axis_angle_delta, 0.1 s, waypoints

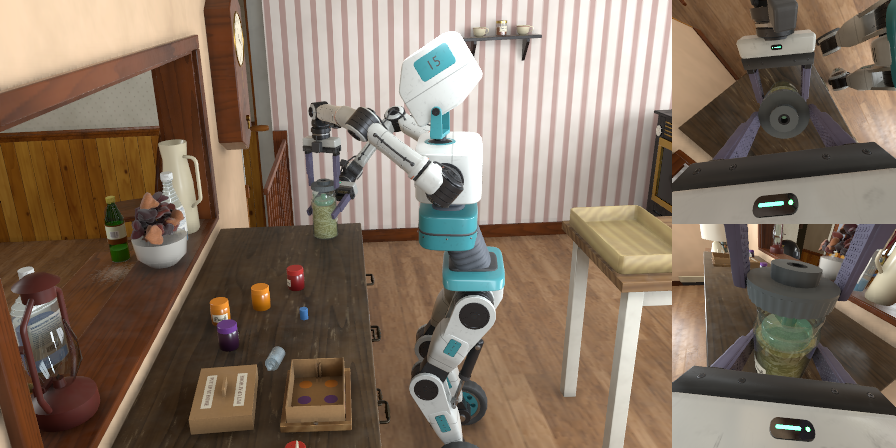R 488 -27 94, 31 88 -37, 94 -34 0, 92. L 478 -45 200, 0 0 -100, -96 28 0, 90. Base. Camera 8 2053 837, 19 -92 -35, -98 -18 -5

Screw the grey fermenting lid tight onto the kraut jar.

right position: 0.0 0.0 0.0; rotation: -0.96 0.02 0.27 0.3; gripper: 8.0
left position: 0.3 -0.4 -0.1; rotation: -0.01 0.01 1.00 1.4; gripper: 8.4
base: 0.0 0.0 0.0
